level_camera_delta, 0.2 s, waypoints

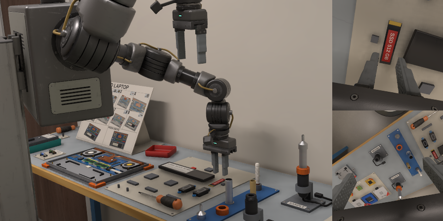R 55 166 1309, 0 100 0, -39 0 92, 110. L 150 612 1657, -1 100 0, -72 0 69, 29. Base. Camera 1457, -1 23 97, 100 6 0

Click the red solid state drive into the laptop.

R499500501 L502506501500500499500 B500500500
